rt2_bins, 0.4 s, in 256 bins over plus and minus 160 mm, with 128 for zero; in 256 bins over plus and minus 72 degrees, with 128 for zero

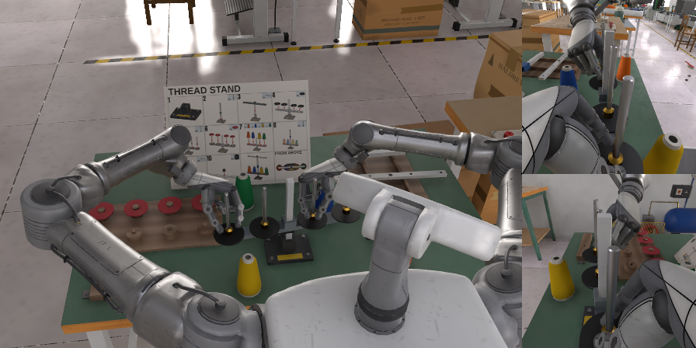R 560 -21 119, -51 16 -85, 31 95 0, 3, tips 16 35 134, 18 61 135, 7 49 67, -11 46 60. L 545 186 124, -59 -17 -79, -30 96 1, 15, tips 15 -29 134, 16 -73 136, 7 -47 76, -11 -45 68. Base. Camera -358 210 1028, 76 -9 -64, -12 -99 -1

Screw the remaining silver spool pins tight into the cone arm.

0 128 128 128 128 128 128 255 128 128 129 128 128 128 128 128 128 128 128 128 127 129 128 128 128 157 220 128 128 128 128 129 128 128 128 129 128 128 129 128 128 128
